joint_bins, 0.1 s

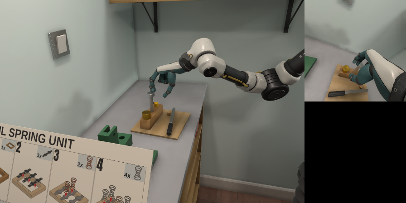R joints 15 33 106 2 -76 53, 526 -454 171, 31 -3 -95, 68 -69 24, 37, tips 15 23 124, 23 75 125, 6 75 125, -10 40 65, -21 39 59. Torso joints 374. Base. Camera 719 360 518, -18 -89 -42, -98 21 -4

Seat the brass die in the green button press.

129 122 126 115 127 140 126 128 128 128 128 128 128 128 128 128 128 128 128 128 128 128 128 128 128 128
